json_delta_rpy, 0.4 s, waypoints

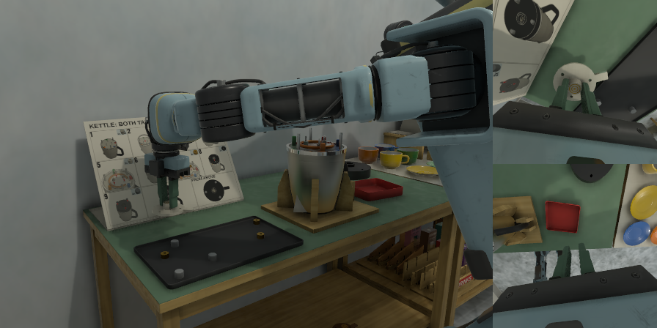R 393 -329 297, -1 0 -100, 1 -100 0, 16. L 642 362 75, 0 1 -100, -98 -20 0, 24. Base. Camera -159 874 395, 69 -68 -23, -70 -71 0

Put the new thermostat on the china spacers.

{"right": {"position": {"x": -0.2, "y": -0.3, "z": -0.3}}, "left": {"position": {"x": -53.7, "y": -105.0, "z": 90.8}, "rotation": {"roll": -0.6, "pitch": 0.4, "yaw": 11.4}, "grip": 0.14}}
